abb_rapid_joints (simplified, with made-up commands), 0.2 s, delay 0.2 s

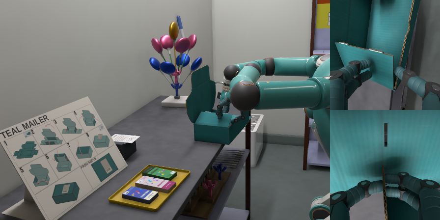R joints 100 56 -63 103 77 -88 -19, 551 -114 24, 19 4 -98, 4 100 5, 0, tips 0 -9 128, 12 5 131, -12 6 130. L joints 107 67 -64 132 71 -82 91, 480 90 102, 45 -18 -88, -89 -4 -45, 39, tips 0 25 143, 12 -31 146, -12 -31 147. Torso joints 366. Base. Camera 140 1588 593, 37 -89 -28, -93 -37 -6
T_ROB_R: MoveAbsJ [99.9,55.6,-63.1,102.9,76.6,-88.1,-18.6], v10, fine, tool0;
T_ROB_R: g_MoveTo 0.0;
T_ROB_R: Set_thumb [0.0,-9.3,128.4];
T_ROB_R: Set_index [11.5,5.3,130.6];
T_ROB_R: Set_middle [-11.5,5.5,129.9];
T_ROB_L: MoveAbsJ [107.3,66.9,-64.1,132.1,70.9,-81.8,91.2], v10, fine, tool0;
T_ROB_L: g_MoveTo 38.7;
T_ROB_L: Set_thumb [0.0,25.1,143.3];
T_ROB_L: Set_index [11.5,-30.9,146.2];
T_ROB_L: Set_middle [-11.5,-30.5,146.7];
Set_torso [365.6];
Set_base [0.0,0.0,0.0];

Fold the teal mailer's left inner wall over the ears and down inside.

T_ROB_R: MoveAbsJ [99.8,55.2,-63.3,101.9,76.9,-88.0,-19.4], v20, fine, tool0;
T_ROB_R: Set_thumb [0.0,7.7,117.4];
T_ROB_R: Set_index [11.5,-12.7,112.6];
T_ROB_R: Set_middle [-11.5,-6.5,124.9];
T_ROB_L: MoveAbsJ [107.4,65.7,-64.9,130.5,70.4,-82.2,90.4], v40, fine, tool0;
T_ROB_L: g_MoveTo 107.2;
T_ROB_L: Set_thumb [0.0,70.5,142.0];
T_ROB_L: Set_index [11.5,-62.3,144.5];
T_ROB_L: Set_middle [-11.5,-49.9,146.8];
Set_base [0.1,0.0,0.0];
